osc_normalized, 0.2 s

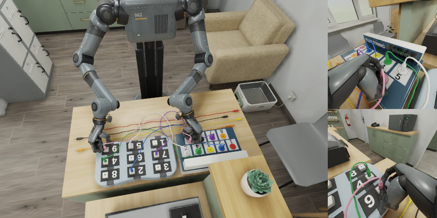R 645 -324 77, 44 33 -83, 49 -87 -9, 2, tips 16 33 108, 25 58 110, 6 45 63, -14 43 56. L 673 115 70, 37 -31 -88, -52 -85 7, 3, tips 17 -32 107, 25 -60 108, 6 -43 69, -13 -40 63. Base. Camera 1006 -110 945, -53 12 -84, 18 98 3

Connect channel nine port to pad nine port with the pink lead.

[0.000, 0.002, 0.015, 0.000, 0.000, 0.000, 0.84, 0.003, -0.027, 0.000, 0.004, 0.032, 0.000, 0.000, 0.000, 0.006, 0.000, 0.000, 0.000, -0.003, 0.008, 0.015, 0.000, 0.000, 0.000, 0.74, 0.001, 0.009, 0.000, 0.001, -0.010, 0.001, 0.000, -0.001, 0.014, 0.003, -0.002, 0.017, 0.000, 0.000, 0.000]
